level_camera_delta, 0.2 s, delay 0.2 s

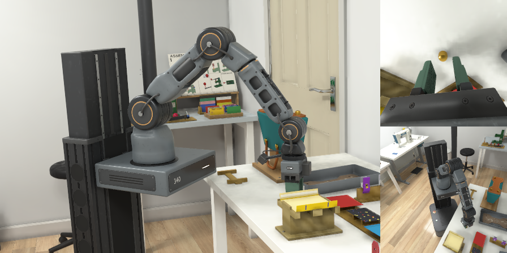R 278 495 1534, 0 100 -1, 41 1 91, 34. Base. Camera 543, -1 18 98, 100 6 0

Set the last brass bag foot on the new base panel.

R500504499500500500500 B500500500
